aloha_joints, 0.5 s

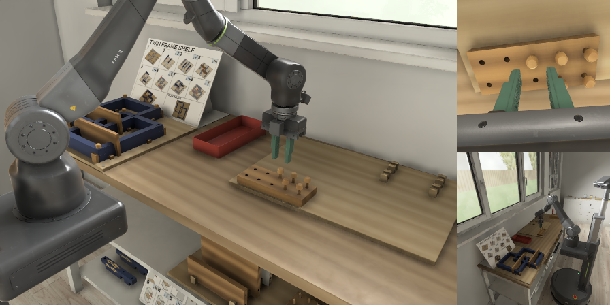R joints 23 53 72 0 55 -23, 570 -285 105, 0 1 -100, 0 -100 -1, 30. Torso joints 475. Base. Camera -284 -813 609, 69 58 -44, 64 -77 0
[0.400, 0.919, 1.257, 0.008, 0.961, -0.405, 0.27, 0.475, 0.000, 0.000, 0.000]

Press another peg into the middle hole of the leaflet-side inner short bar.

[0.396, 0.916, 1.264, 0.006, 0.957, -0.399, 0.27, 0.475, 0.000, 0.000, -0.001]
